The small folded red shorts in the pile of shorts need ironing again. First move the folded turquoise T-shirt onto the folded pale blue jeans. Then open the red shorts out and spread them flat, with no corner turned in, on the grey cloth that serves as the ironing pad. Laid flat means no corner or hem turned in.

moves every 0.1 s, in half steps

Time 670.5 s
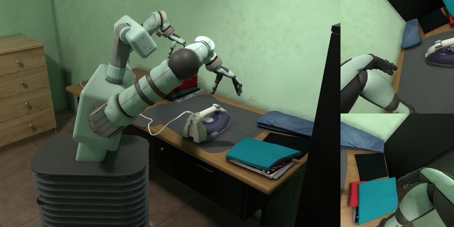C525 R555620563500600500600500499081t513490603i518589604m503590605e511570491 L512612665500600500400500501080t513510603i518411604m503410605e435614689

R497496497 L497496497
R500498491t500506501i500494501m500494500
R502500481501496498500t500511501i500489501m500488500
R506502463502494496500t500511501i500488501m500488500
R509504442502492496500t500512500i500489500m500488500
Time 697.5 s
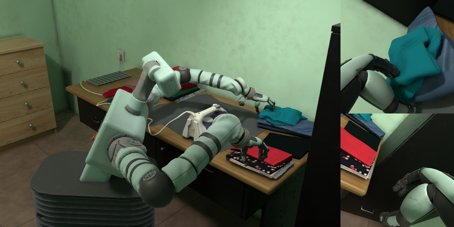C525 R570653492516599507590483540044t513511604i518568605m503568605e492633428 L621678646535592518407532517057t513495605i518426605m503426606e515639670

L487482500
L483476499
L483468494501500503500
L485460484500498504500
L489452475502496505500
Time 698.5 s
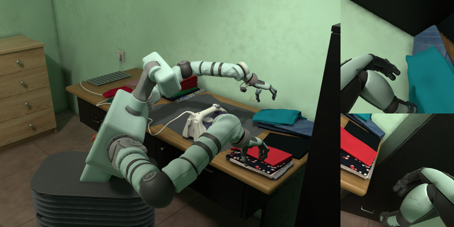C525 R570653492516599507590483540044t513511604i518568605m503568605e492633428 L617657635527594521404524513057t513495605i518426605m503426606e517629666

L499480488499498502500
L498490495
hold
hold
L497496501
hold
hold
L498496499
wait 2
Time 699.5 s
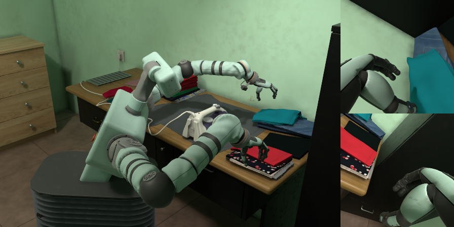C525 R570653492516599507590483540044t513511604i518568605m503568605e492633428 L617656634526594521404524513057t513495605i518426605m503426606e518628664

L496498489499500502500t500499500i500502500m500502500
L496500474499502502500t500497500i500503500m500501499
L497502454498504504500t501490500i499507500m500504499
L495504438496504505500t500498500i500503500m500501500
L494506422495506506500t500501500i500499500
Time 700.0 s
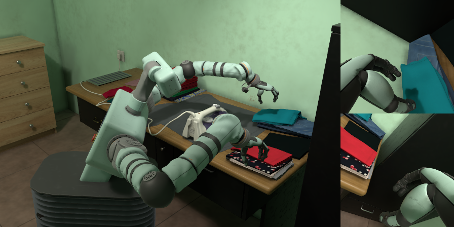C525 R570653492516599507590483540044t513511604i518568605m503568605e492633428 L616657625524595519403521514047t513489605i518431605m503429605e521628661

L494508412494506508500
L494508407494506508500e536494450
L494508407494506508500
L494508407494506508500
L493510409494506508500
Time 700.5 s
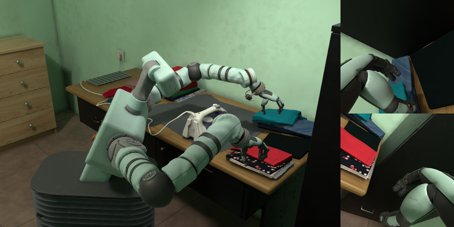C525 R570653492516599507590483540044t513511604i518568605m503568605e492632428 L615660599517598513403514519052t513493605i518428605m503428605e530627648

L494510407494506508500
L494510407494506508500
L493508409494508508500
L493508409492508507500e525504432
L494512416492506507500
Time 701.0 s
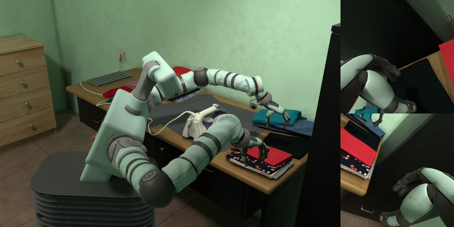C525 R570653492516599507590483540044t513511604i518568605m503568605e492632428 L613664573509599507403507525052t513493605i518428605m503428605e537628632

L493514424495504506500
L492520437495502506500
L492524446496502505500
L492528455496502505500
L492528461496500505500
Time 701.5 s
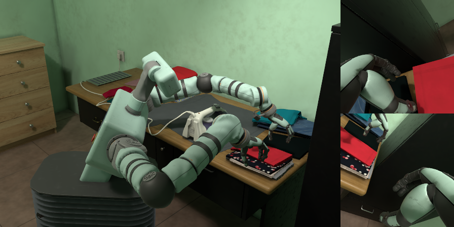C525 R570653492516599507590483540044t513511604i518568605m503568605e492633428 L612670555503600503404502527052t513493605i518428605m503428605e540631619

L491526467496500505500
L493522473
L494514480499500502500
L494508489499500502500
L495502496
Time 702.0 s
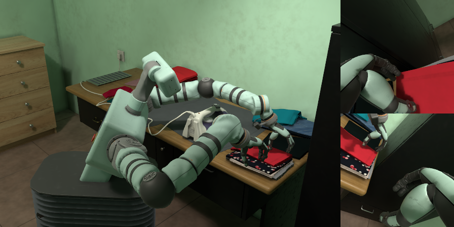C525 R570653492516599507590483540044t513511604i518568605m503568605e492633428 L610676548499600501404499527052t513493605i518428605m503428605e541634613

hold
hold
L498498504
L499500502
L497502501
L497504501
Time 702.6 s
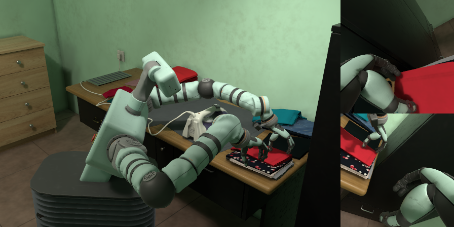C525 R570653492516599507590483540044t513511604i518568605m503568605e492633428 L610677548499600501404499527052t513493605i518428605m503428605e541635613

L497504503
L497504503
L497502501
L497500501
hold
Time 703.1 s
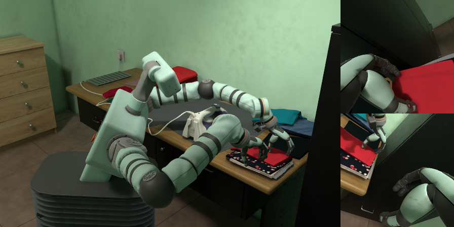C525 R570653492516599507590483540044t513511604i518568605m503568605e492633428 L611679548499600501404499527052t513493605i518428605m503428605e541635613

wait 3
Lt500495500i500506500m500506500
L495498502t500490500i500512500m500511500
L492498503t500489500i500512500m500512500
L491496505t500490500i500505500m500505500
L491496505t500497500i500505500m500505500
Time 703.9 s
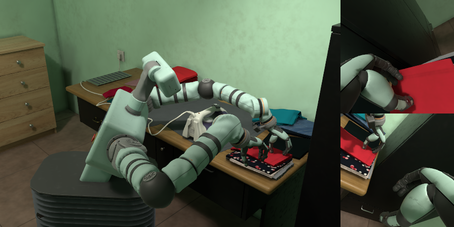C525 R570653492516599507590483540044t513511604i518568605m503568605e492633428 L610679548499600501404499527031t513483605i518439605m503439605e541635614

L491496505t500496500
L492496503t500493498i500506499m500504499
L492496503t502476492i499515495m500509497
L491496505t503468486i499521492m501512495
L491496505t500505501i500496501m500499500
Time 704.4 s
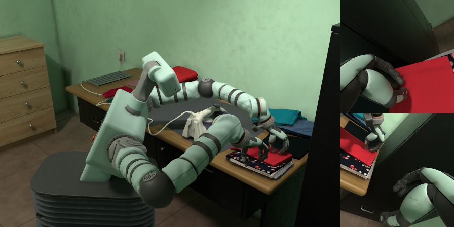C525 R570653492516599507590483540044t513511604i518568605m503568605e492633428 L608679549499600501404499527000t514463599i517454601m503448603e541635615

L492498503m500494502
L493498501
hold
hold
hold
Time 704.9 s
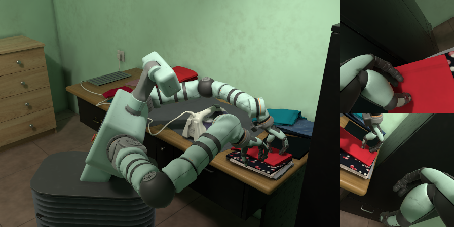C525 R570653492516599507590483540044t513511604i518568605m503568605e492633428 L607679549499600501404499527023t513479604i518443605m504442605e541635616

hold
L497494503t500505500i500495500m500495500
Lt500510500i500489500m500490500
L499492502t500514500i500486500m500486500
L502492501
L503494499
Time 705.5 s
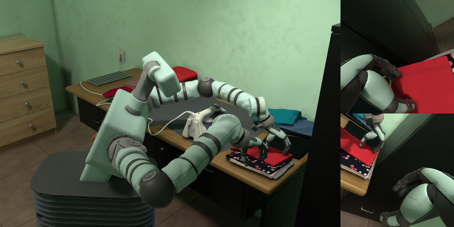C525 R570653492516599507590483540044t513511604i518568605m503568605e492633428 L608678549499600501404499527050t513492604i518429605m503429605e541634616

L505496498
L505496498
L506496501
L504496500
L504498500
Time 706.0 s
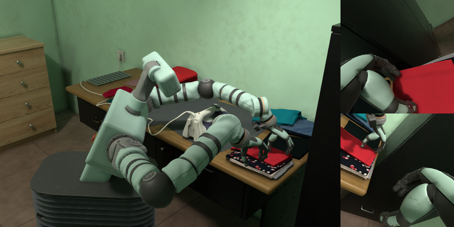C525 R570653492516599507590483540044t513511604i518568605m503568605e492633428 L610678548499600501404499527053t513493604i518428605m503428605e541635613

L502500501
L499502502
L497502503
L497502503
hold
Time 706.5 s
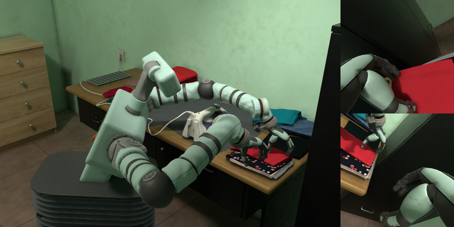C525 R570653492516599507590483540044t513511604i518568605m503568605e492633428 L610679548499600501404499527053t513493604i518428605m503428605e541636613

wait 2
Lt500493500i500506500m500505500
L495496502t500487500i500512500m500511500
L492496503t500486500i500513500m500512500
L492496503t500496500i500504500m500505500
L492498503t501484497i500510498m500504499
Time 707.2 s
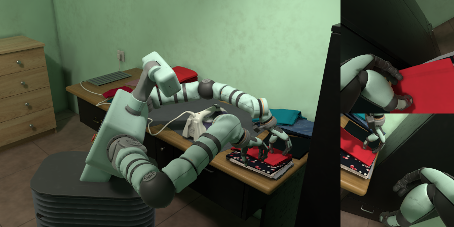C525 R570653492516599507590483540044t513511604i518568605m503568605e492633428 L610679548499600501404499527030t513482604i518439605m503438605e541636614

L491498505t503469489i499520494m500509497
L491498505t505460480i499527489m500514495
L492496503t504470484i499521491m500514496
L492496503t498519507i501489504m500497503
L492496503
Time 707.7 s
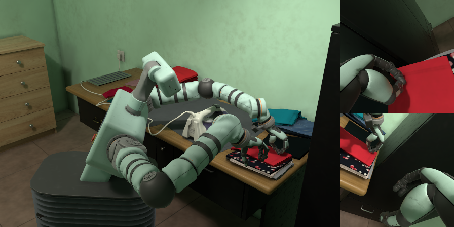C525 R570653492516599507590483540044t513511604i518568605m503568605e492633428 L608679548499600501404499527000t514457597i521454602m503451601e541635615

Li497489504m500491504
Li498495501
Li499497500
Lt500503500
Lt500503500
hold
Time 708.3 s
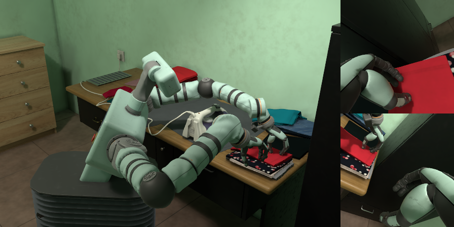C525 R570653492516599507590483540044t513511604i518568605m503568605e492633428 L608679548499600501404499527024t513479604i517442605m503443605e541635616

Lt500503500m500499500
L497496503t500509500i500494500m500493500
L497492503t500516500i500489500m500488500
L499490502t500522499i500485500m500484500
L499490502t500513500
L500492500t500504500
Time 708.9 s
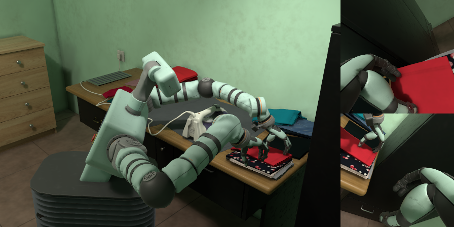C525 R570653492516599507590483540044t513511604i518568605m503568605e492633428 L608678548499600501404499527058t513498604i517428605m503428605e541635615

Lt500498500
L502496501499500502500
L502498501
L502498501
L502496501501500503500
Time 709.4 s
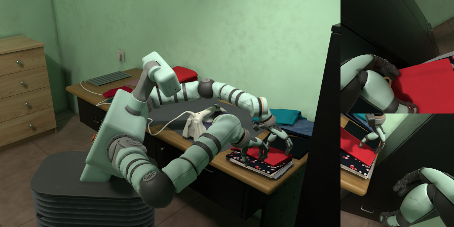C525 R570653492516599507590483540044t513511604i518568605m503568605e492633428 L609678548498600500404498527058t513496604i517426605m503425605e541635614

L502496501
L500498500
L499502502
L498504504
L498504504
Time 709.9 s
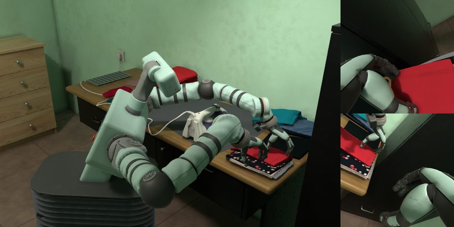C525 R570653492516599507590483540044t513511604i518568605m503568605e492633428 L610679548497600501404497527058t513496604i517426605m503425605e541636613

L497502501
L497500501
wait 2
L497498503t500497500i500502500m500501500
Lt500492500i500507500m500507500
L494500504t500487500i500513500m500512500
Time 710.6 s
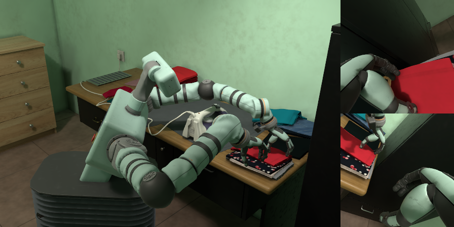C525 R570653492516599507590483540044t513511604i518568605m503568605e492633428 L610680548497600501404497527055t513495604i517428605m503427605e541636613

L492500503t500487500i500513500m500512500
L492498503t500493500i500505500m500502500
L492498503t502476495i500515497m500507498
L492498503t504462485i499525492m500513496
L492498503t505459481i499528490m500516495
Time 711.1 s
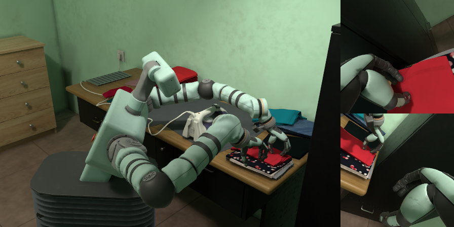C525 R570653492516599507590483540044t513511604i518568605m503568605e492633428 L608680548497600501404497527012t514469601i517447603m503441604e541636614

L492498503t503475487m500513496
L492496503t498523508i501485504m500493503
L494496504i504483504m500490504
Li505482504
Li506487502
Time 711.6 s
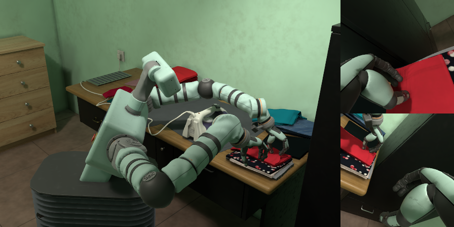C525 R570653492516599507590483540044t513511604i518568605m503568605e492633428 L607680548497600501404497527023t512476604i517439605m503441605e541636615

Lt500506501
L497498501t500505501
Li501499500
Li499500500
Lt501503500i499502500
Lt501502500i498503500
Li499504500
Lt501501500i498504499
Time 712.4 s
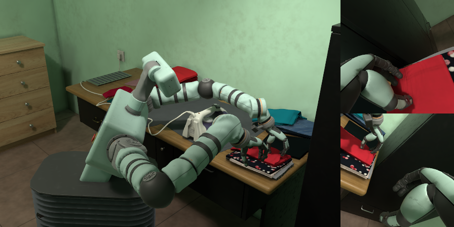C525 R570653492516599507590483540044t513511604i518568605m503568605e492633428 L607680548497600501404497527032t512483605i519437606m503440605e541636615

Li499505499
Lt501500500i499505499
hold
Lt501499500i499503500
Lt501502500i499500500m500497501
L497494503t501509500i499493500m500491501
L497490503t501517499i499485499m500486500
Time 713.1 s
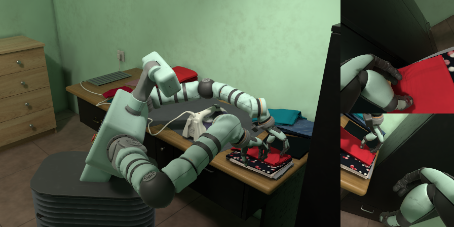C525 R570653492516599507590483540044t513511604i518568605m503568605e492633428 L607679548497600501404497527037t513486605i517437605m503436606e541636615

L498486504t501524499i500478499m500481500
L499482502500502500500t500521498i500474497m500481499
L498484504500506500500t499510500i501487500m500488500
L498490504499510497500t499502500i501498500
L498494505499514497500m500499500
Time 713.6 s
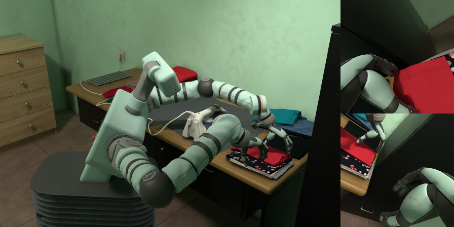C525 R570653492516599507590483540044t513511604i518568605m503568605e492633428 L608677549498600501405498532079t513507604i518414605m503416605e541635616

L499496506500516500500t500498501i500504501m500501500
L499498506500518500500
L499498506498518499500
L499496506498516499500t500499500
L501496507498516499500
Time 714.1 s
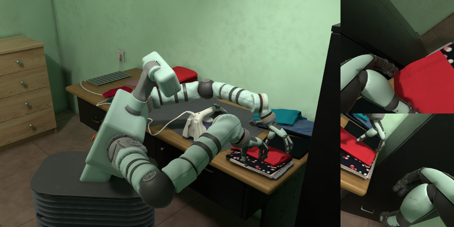C525 R570653492516599507590483540044t513511604i518568605m503568605e492633428 L608677550498600501412498547076t513505605i518416606m503416605e541637619

L499498506498518499500
L498498505500518500500
L499498506501516498500
L499496506499516497500
L499496506498514499500
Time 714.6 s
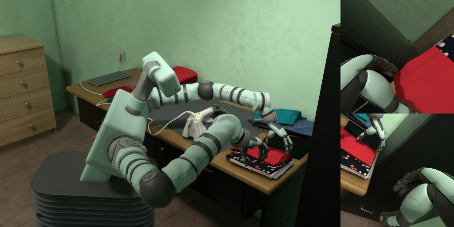C525 R570653492516599507590483540044t513511604i518568605m503568605e492633428 L609677551500600500421499561076t513505605i518417606m503416605e542640621

L498498504500510500500
L498498504500506500500
hold
hold
L497494497502500501500t500499500i500501500m500501500
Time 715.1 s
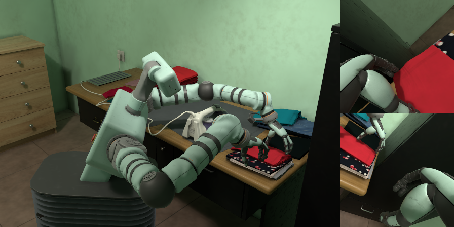C525 R570653492516599507590483540044t513511604i518568605m503568605e492633428 L609677552499600501423499564076t513505605i518417606m503416605e542641621

L501490489503498503500t500493500i500507500m500507500
L504486482504496506500t500488500i500511500m500512500
L504484478504496506500t500489500i500511500m500511500
L501488478505496504500t500490500i500505500m500503500
L497492479505496504500t500500499i500500499m500501500
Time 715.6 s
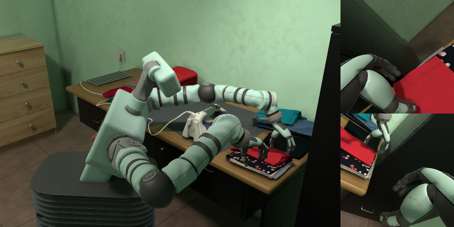C525 R570653492516599507590483540044t513511604i518568605m503568605e492633428 L610675546494600504421492561051t513492605i518428606m503427605e542639611

L492496479505496504500t500496500i500502500m500502500
L487500481505496504500t501481498i500513499m500509499
L486502483504496506500t500499500i500502500m500502500
L487502485503496503500t500504500
L491506491502498501500i500494500
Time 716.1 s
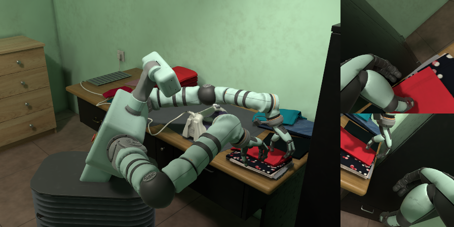C525 R570653492516599507590483540044t513511604i518568605m503568605e492633428 L608676540489599508420487558045t513489604i518431605m503430605e541638602

L495510498502500501500
L497510503t500502500
L497508503
L495504502
L492500503
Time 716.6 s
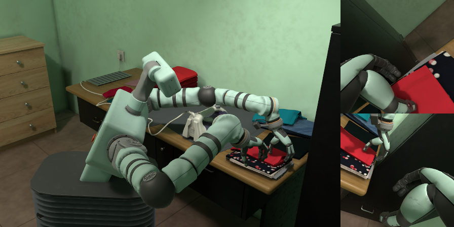C525 R570653492516599507590483540044t513511604i518568605m503568605e492633428 L607679540489599509420486558050t513492605i518430605m503430605e541639602

L490498507
L487498509
L489498510
L492496507
L494496504
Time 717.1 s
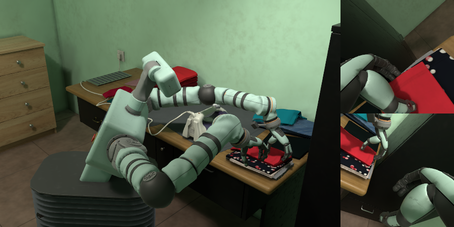C525 R570653492516599507590483540044t513511604i518568605m503568605e492633428 L606679542489599508420486558050t513492605i518430605m503429605e542639606

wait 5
L496498505
hold
hold
hold
Lt500495500i500505500m500505500
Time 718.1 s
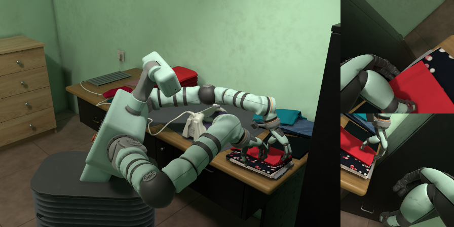C525 R570653492516599507590483540044t513511604i518568605m503568605e492633428 L606679542489599508420486558050t513492605i518430605m503429605e542639606

hold
Lt500495500i500505500m500505500
Lt500496500i500505500m500505500
Lt500496500i500505500m500505500
Lt500496500i500505500m500505500
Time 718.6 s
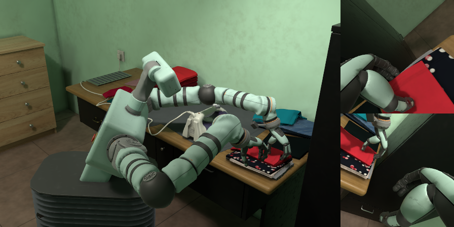C525 R570653492516599507590483540044t513511604i518568605m503568605e492633428 L606679542489599508420486558036t513486605i518437605m503437605e542639606

Lt500496500i500505500m500505500
Lt500496500i500505500m500505500
Lt500496500i500505500m500505500
Lt500495500i500505500m500505500
Lt500495500i500505500m500505500
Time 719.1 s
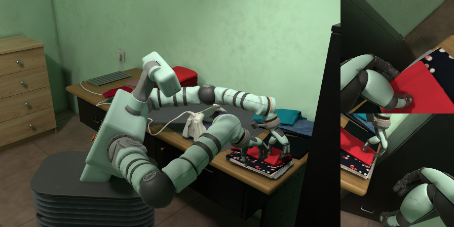C525 R570653492516599507590483540044t513511604i518568605m503568605e492633428 L606679542489599508420486558023t513480605i518444605m503444605e542639606

Lt500495500i500505500m500506500
Lt500495500i500505500m500506500
Lt500495500i500505500m500506500
Lt500495500i500505500m500506500
Lt500495500i500505500m500506500
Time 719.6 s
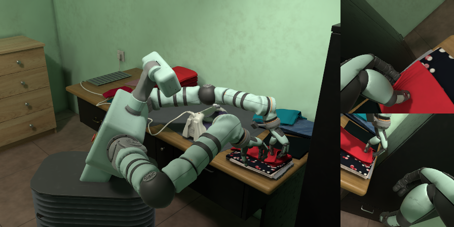C525 R570653492516599507590483540044t513511604i518568605m503568605e492633428 L606679542489599508420486558008t513473605i518451605m503453606e542639606

Lt500495500i500505500m500506500
Lt499495500i500506500m500506500
Lt499494499i500506499m500506499
Lt500493499i500507498
Lt500495499i500503499m500503499
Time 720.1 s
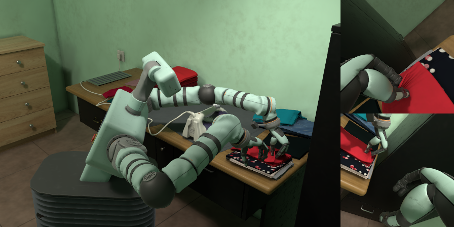C525 R570653492516599507590483540044t513511604i518568605m503568605e492633428 L606679542489599508420486558001t513471605i518456606m503458607e542639606

Lt502479492i498513494m501508495
Lt504464481i497524488m502514492
Lt507456470i497531481m502518489
hold
Lt507456470
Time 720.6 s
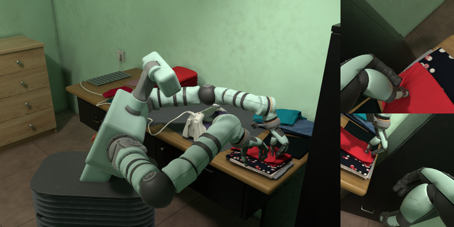C525 R570653492516599507590483540044t513511604i518568605m503568605e492633428 L606679542489599508420486558000t513469605i518458605m504460606e542639606

hold
Li496529481m502517488
Lm502518488
hold
Lt507457471
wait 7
L495492502
L494486504498500499500
L491480505
